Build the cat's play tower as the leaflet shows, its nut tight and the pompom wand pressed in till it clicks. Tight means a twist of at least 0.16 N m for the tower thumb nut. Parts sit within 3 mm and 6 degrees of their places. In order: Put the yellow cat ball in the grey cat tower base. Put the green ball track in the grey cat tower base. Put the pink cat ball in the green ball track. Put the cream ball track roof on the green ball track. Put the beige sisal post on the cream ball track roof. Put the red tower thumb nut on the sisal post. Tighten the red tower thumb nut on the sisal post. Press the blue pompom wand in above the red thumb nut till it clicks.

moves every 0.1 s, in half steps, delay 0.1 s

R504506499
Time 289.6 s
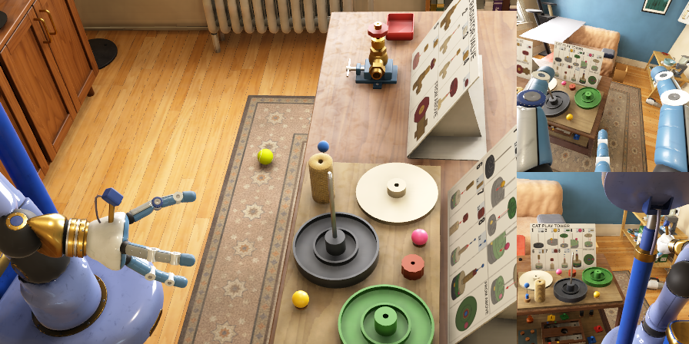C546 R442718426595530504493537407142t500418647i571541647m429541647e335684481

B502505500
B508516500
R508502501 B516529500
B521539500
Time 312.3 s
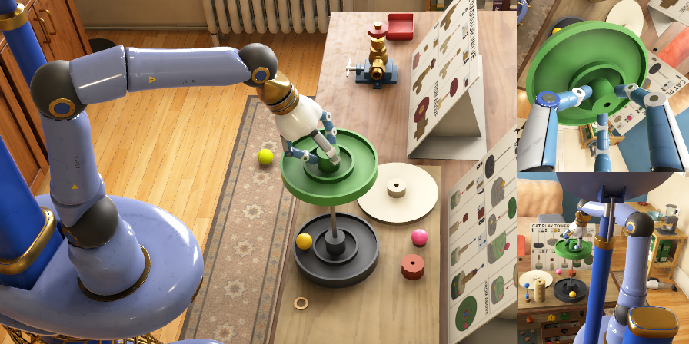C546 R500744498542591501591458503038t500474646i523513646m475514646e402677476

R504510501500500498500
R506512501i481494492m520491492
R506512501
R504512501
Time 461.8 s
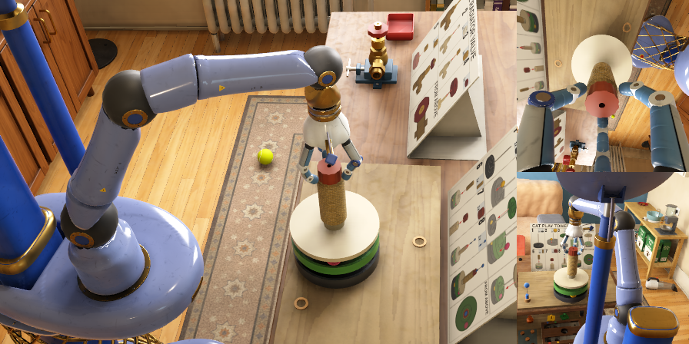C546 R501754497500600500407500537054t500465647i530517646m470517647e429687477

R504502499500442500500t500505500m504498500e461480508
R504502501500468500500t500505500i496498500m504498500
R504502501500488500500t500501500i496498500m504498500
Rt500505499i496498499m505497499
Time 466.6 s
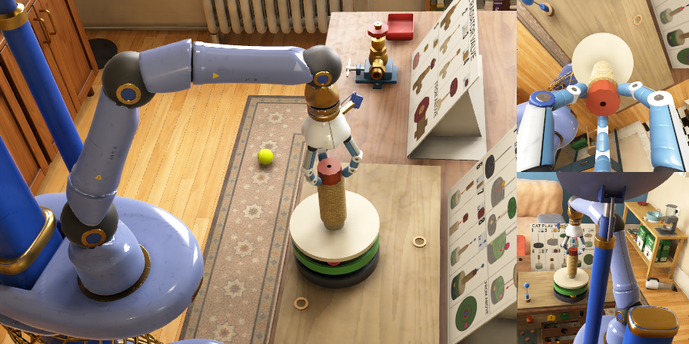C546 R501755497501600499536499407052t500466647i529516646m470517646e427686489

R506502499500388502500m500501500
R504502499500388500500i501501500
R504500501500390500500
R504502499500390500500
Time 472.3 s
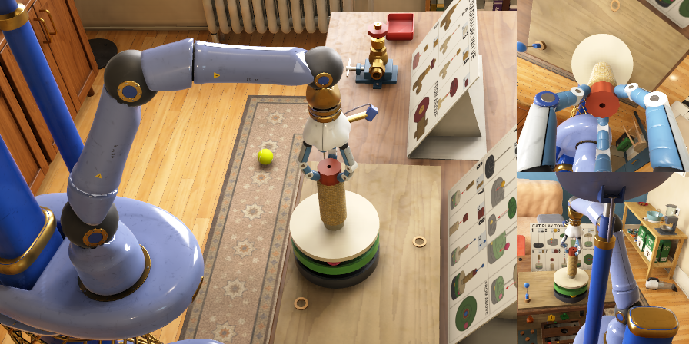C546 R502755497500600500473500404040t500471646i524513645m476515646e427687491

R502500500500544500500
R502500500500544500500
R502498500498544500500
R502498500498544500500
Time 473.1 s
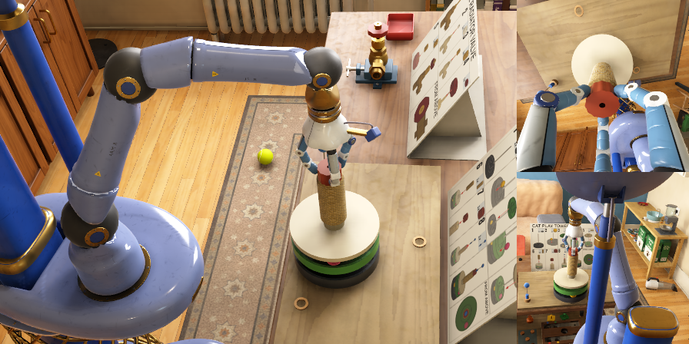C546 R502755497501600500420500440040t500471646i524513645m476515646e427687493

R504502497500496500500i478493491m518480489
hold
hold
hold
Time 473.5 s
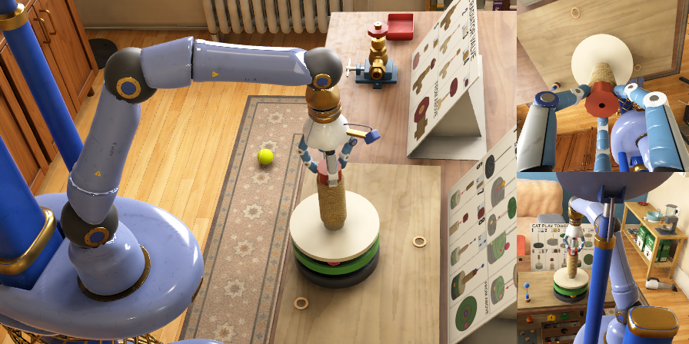C546 R502755497500600500419500442040t500471646i523513645m475514646e427687493

hold
R504502499500508500500
R504502499500514500500
hold
R504502499
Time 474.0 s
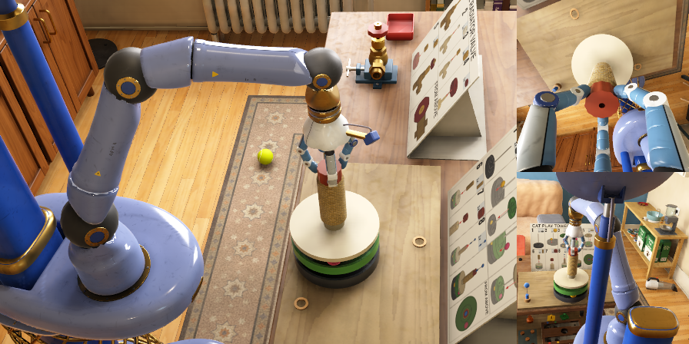C546 R502755497500600500416500446040t500471646i523513645m476514646e427687493

R504502499500504500500
hold
Rm518480488
Rt500515495i484495494m516487493
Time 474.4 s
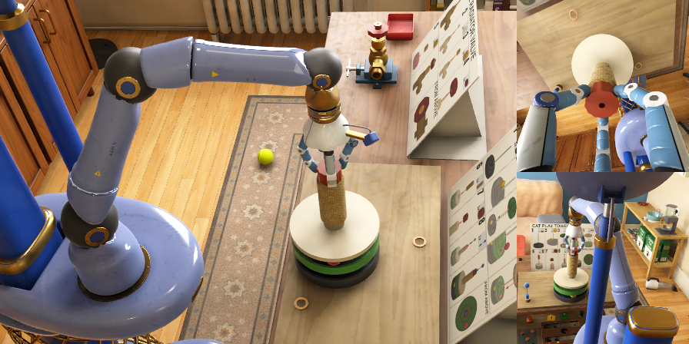C546 R502755497501600500415501447040t500471646i524513645m476515646e427687493

Rt500505498i494498498m505494498
Rt500499500i501500500m499500500
Rt500499500i501501500m499500500
Rt500499500i501501500m498500500
Rt500498500i501502500m498501500
Rt500495500i505504500m495502500
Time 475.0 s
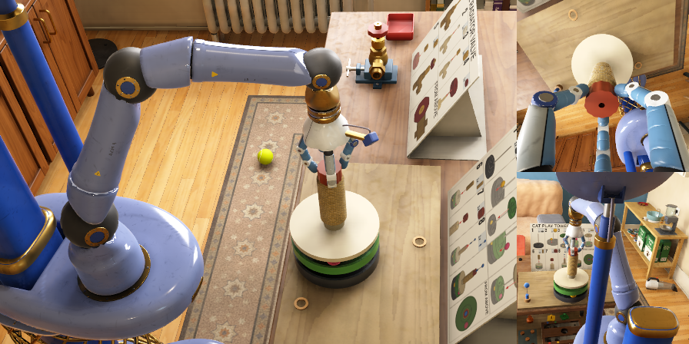C546 R502755497500600500415501448045t500468647i526513646m474516646e427687493

Rt500495500i505504500m495502500
Rt500497500i505503501m496502500
Ri503502501
hold
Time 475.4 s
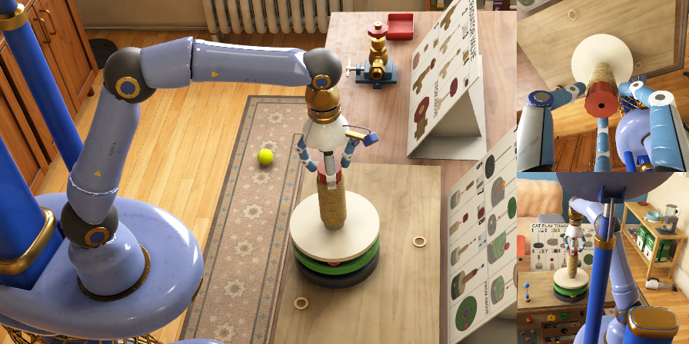C546 R502755497500600500415500448056t500463647i531517646m469518646e427687494

R504498499
R504496499
R504494499
R506490499
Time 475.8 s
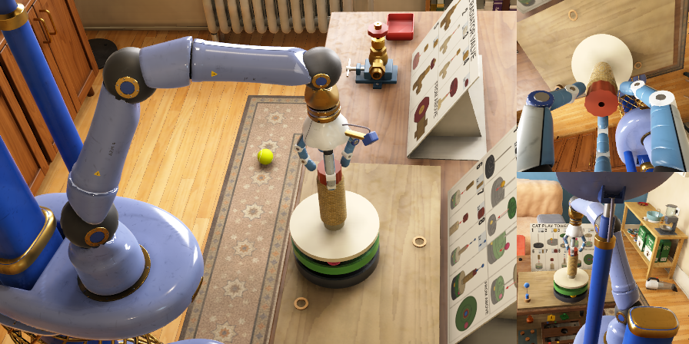C546 R501755497501600500415501448058t500463647i532518647m468519646e426687493

hold
hold
R504502501
hold
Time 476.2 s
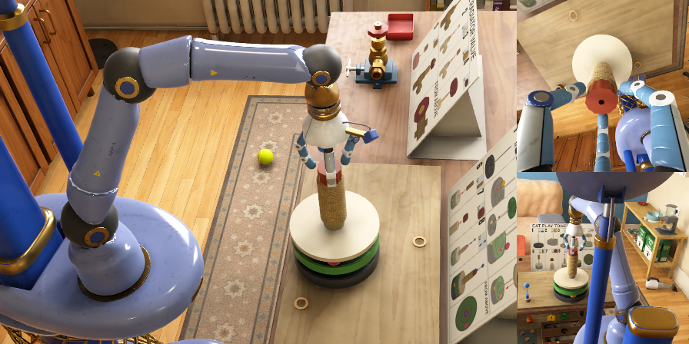C546 R502753497501600500415501448058t500463647i532518647m468519646e426687493

hold
hold
R504476501500492498500
R506452509499486496500
R504450526501480492500
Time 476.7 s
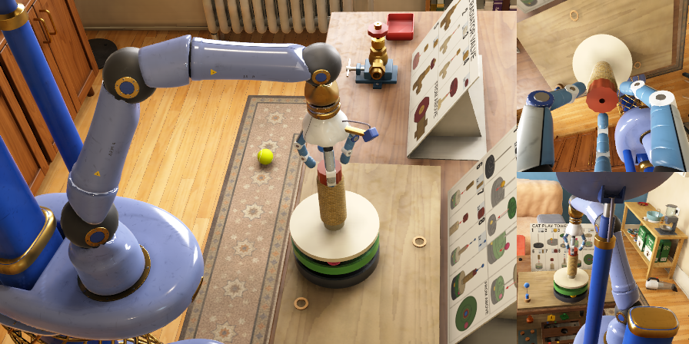C546 R502751497501600500416501446058t500463647i532518647m468519646e426687493

R503460546500474490500t500503500i497499500m502499500
R502478566500470490500t500505500i495498500m504497500
R501498581500468488500t500505500
R502520587500468488500t500505500i495497500m504498500
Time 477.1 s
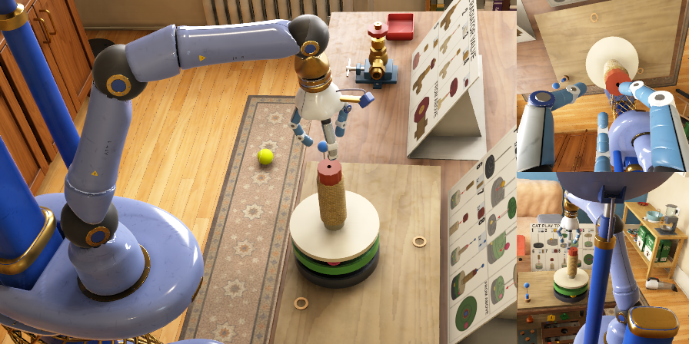C546 R501743507508600501428507431053t500466647i530517647m470518646e422685494

R500536591500470488500t500504500i496498500m504498500
R500546587500470490500t500503499i497498499m503498499
R499552583500470490500t500508497i489494496m510494496
R501558581500472490500t500502500i497498500m502499500
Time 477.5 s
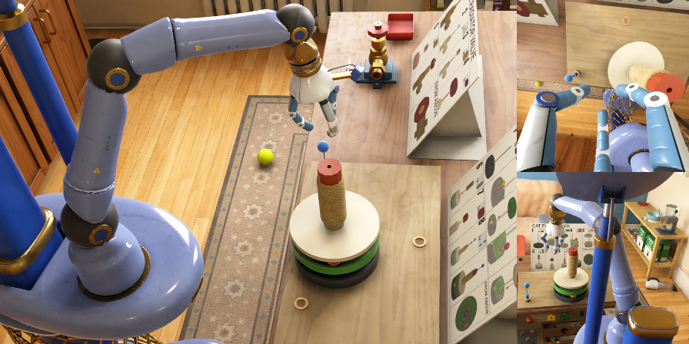C546 R501749526516599503447512416042t500471646i525514647m475515646e419685498

R502562577500472490500t500506498i492496497m507496498
R501566571500472490500t500497502i505503502m496502502
R500572567500472490500
R501578561502472489500i506503502
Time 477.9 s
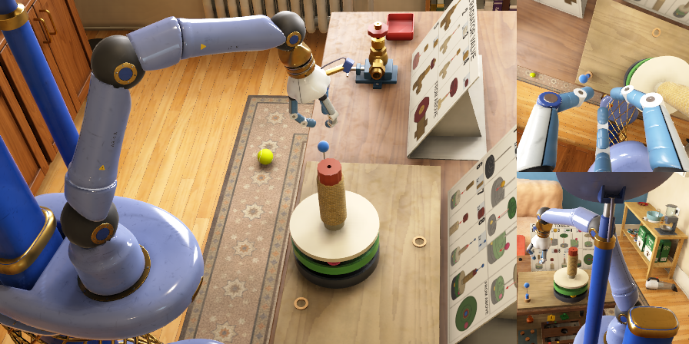C546 R500762543522597507467514407030t500476645i518511645m480511645e420687503

R502578552502472489500t500498500m498501501
R504572538500476490500
R504566526500480490500
R502554516501484492500
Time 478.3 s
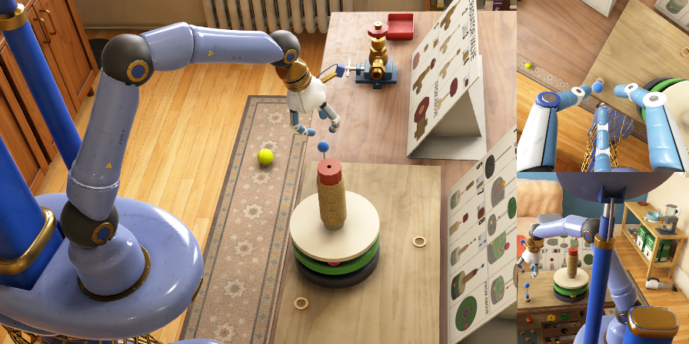C546 R500778555528595512488516402040t500472647i524514647m476514647e423690508

R503540506499488494500
R504524501500492498500
hold
hold
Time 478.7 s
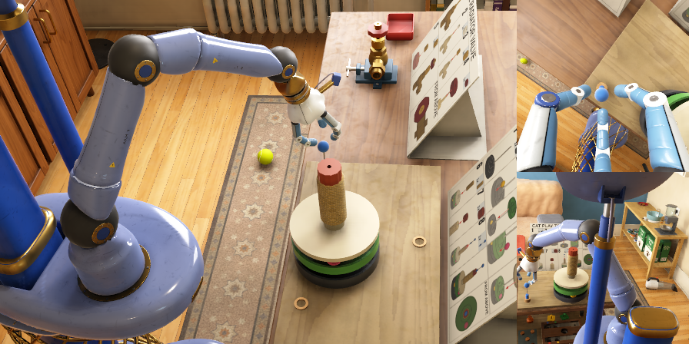C546 R500786557530594515498516401040t500472646i524514647m475514647e425691509

hold
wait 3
R502504500
hold
hold
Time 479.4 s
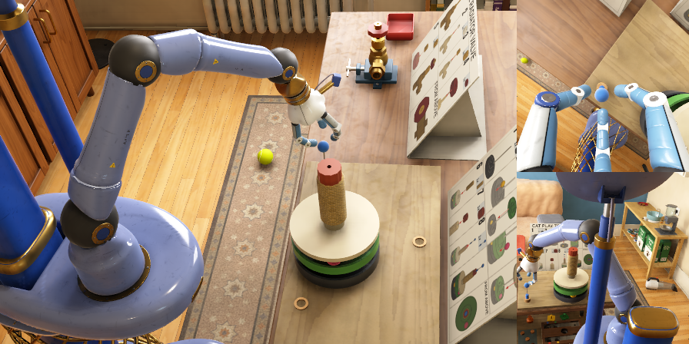C546 R500787557530594515498516401040t500472646i524514647m475514647e425691509

hold
R502520500502502500500
R502540500
R502554500
R502562500t500502500i498499500m503499500
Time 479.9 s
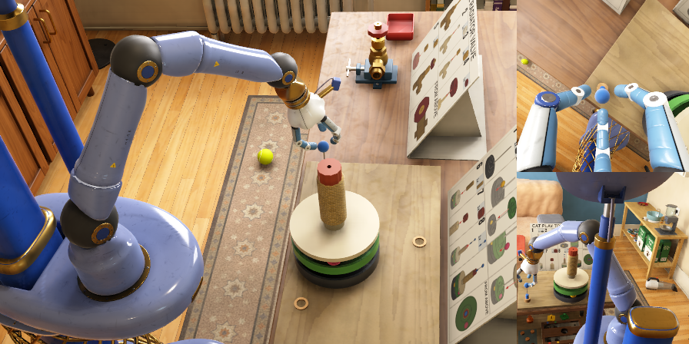C546 R500791558531594516497517402040t500472646i524514647m475514647e426692510

R502566500t500505500i496498500m505498500
R502568500m505497500
R502562500t500505500i496497500m504497500
R504550497t500503499i495497498m505497498
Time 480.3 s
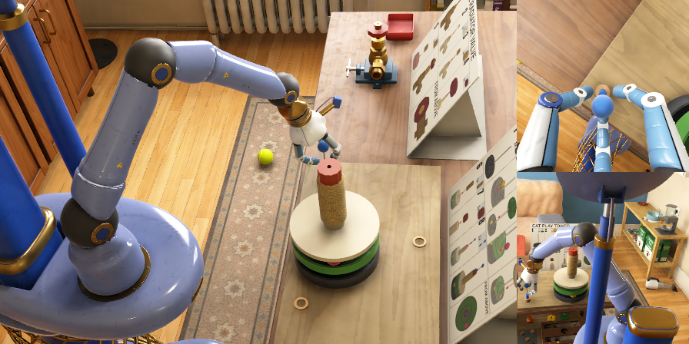C546 R499802558530594516497517402034t500475646i522513647m479513647e431697513

R504538497t500511496i486492493m514492493
R502528500t500502499i497498499m503498499
R502516500t500506498i493496497m508496497
Rt500495503i507504504m492504504
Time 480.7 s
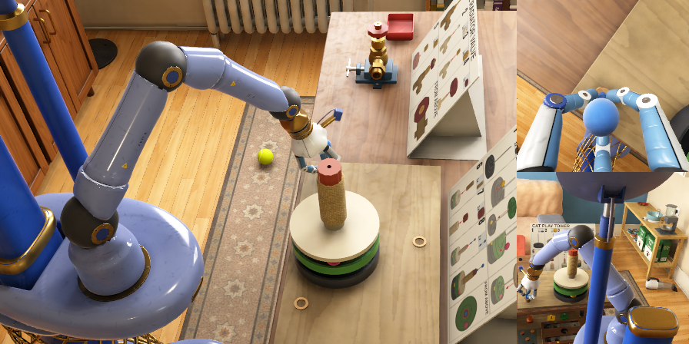C546 R499812558531594516497517402014t500484644i512507643m488507643e434701515

Ri507504504m491505504
Rt500499501i501501502m498501502
R504504499t500512494i484491492m516491492
Rt500522488i472484481m529484481
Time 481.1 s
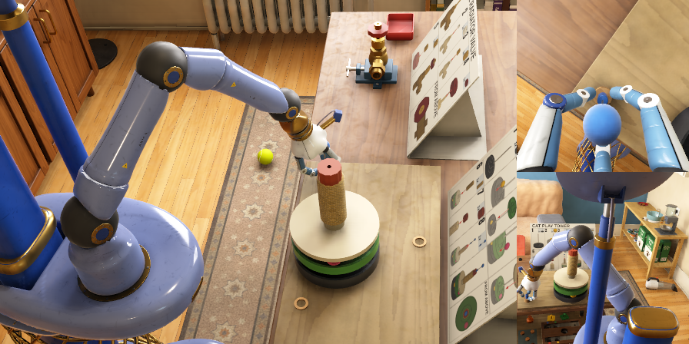C546 R499813558530594516497517402025t500480647i518510647m482510647e435701515

Rt500498502i503502502m497502502
Rt500504499i493496497m507496497
Rt500514493i482490489m518490489
Rt500522487i474484480m527485480
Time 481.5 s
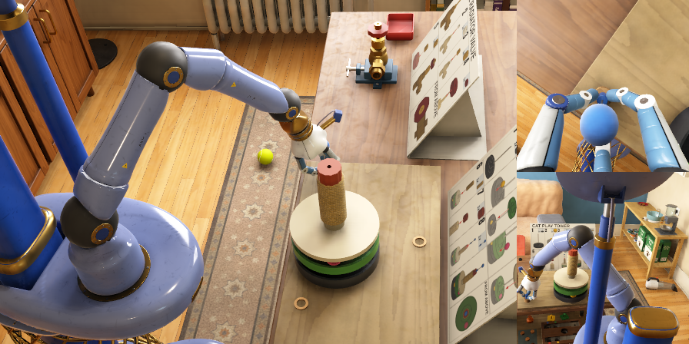C546 R499813558530594516497517402014t500484645i512507645m487507645e435701515

hold
Rt500520488i476485481
hold
Rt500519488
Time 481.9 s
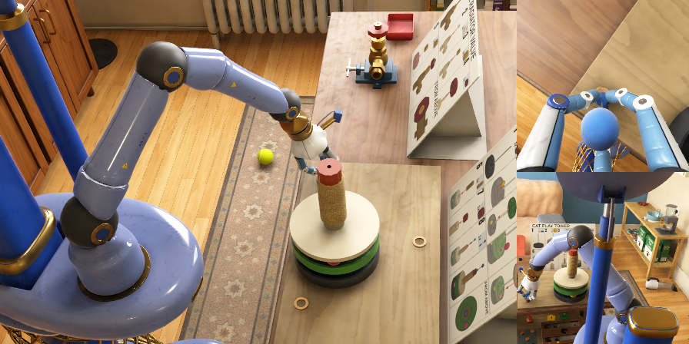C546 R499813558530594516497517402010t500486645i510507644m489506645e435701515

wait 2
R504478497
R505450493
R506430485
R504422477498500502500
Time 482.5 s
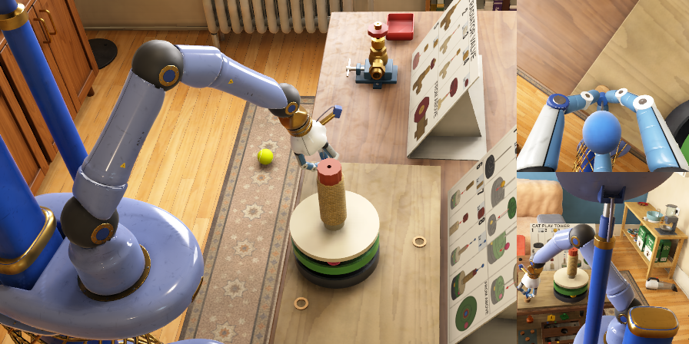C546 R499807557531594516497517402010t500486644i510507644m489506644e432698514

R505414467499500504500
R506412461499500504500
R505412455
R506416450498500502500
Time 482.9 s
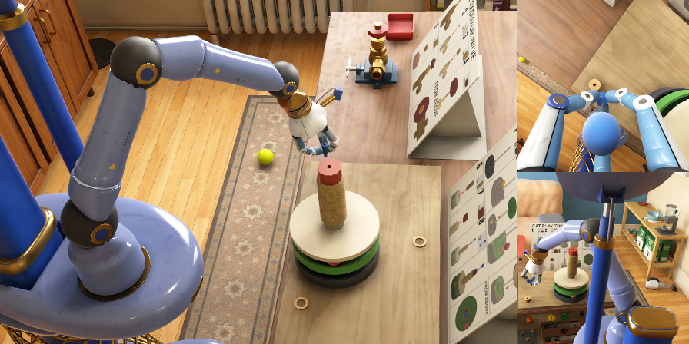C546 R500789550529594515497517402010t500486644i510507644m489507644e425690506

R505416444
R507420440497500505500
R506422438
R508424436i477484481m525485480
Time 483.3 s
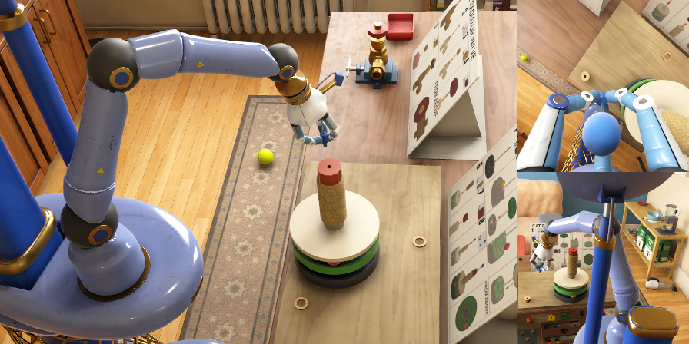C546 R500770539528595515497516401010t500486644i510507644m489507644e419684497

R506426432499500504500
R506428432
R507432430
R507434426499502504500
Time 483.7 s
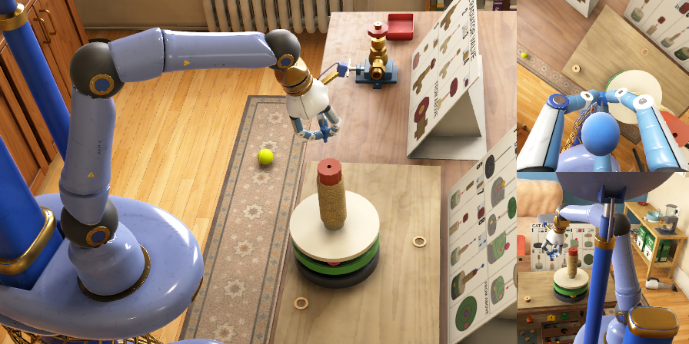C546 R501753524527595514497515401010t500486644i510506644m489506644e413681491

R506438424
R508444424497500505500
R507464426
R508488434497500505500
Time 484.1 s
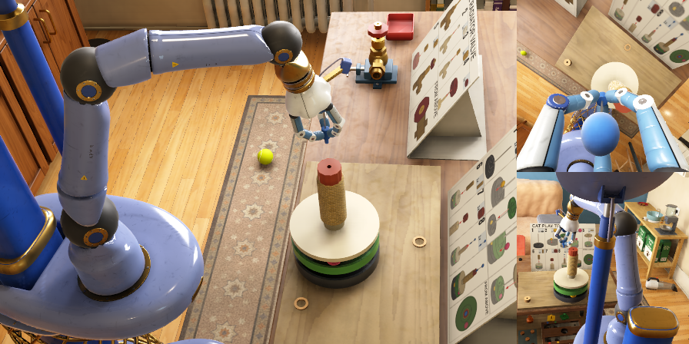C546 R501740510525596513496515401010t500486644i510506644m489506644e411680486

R507512454497498505500
R506526477499498504500
R505520491498500502500
R504508497
